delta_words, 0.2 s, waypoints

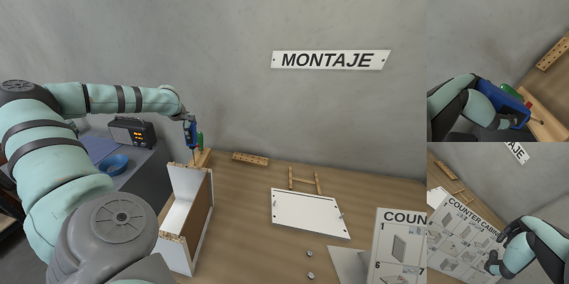R 459 208 37, 0 100 0, 37 0 93, 9, tips 14 24 90, 15 55 91, 5 37 62. L -107 348 576, -1 100 3, -31 3 -95, 37, tips 19 -13 104, 17 -64 105, 4 -61 106. Base. Head 47 32. Camera 590, -2 57 82, 100 4 0

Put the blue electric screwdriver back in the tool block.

R right 0 close 1t500500500m500500500 L down 2 close 15t499484497i500503499m501511496 B500500500
